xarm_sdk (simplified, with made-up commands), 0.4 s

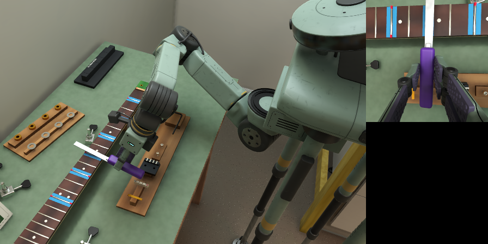R 545 289 1017, 34 14 -93, 6 -99 -12, 23. Base. Camera 235 775 1750, 21 -67 -71, -92 -38 9
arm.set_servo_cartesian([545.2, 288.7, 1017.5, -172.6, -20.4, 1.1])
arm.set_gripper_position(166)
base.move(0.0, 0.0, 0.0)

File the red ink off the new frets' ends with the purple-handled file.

arm.set_servo_cartesian([547.6, 321.6, 1026.5, -172.6, -20.3, 1.1])
arm.set_gripper_position(0)
base.move(-0.1, 0.0, 0.0)
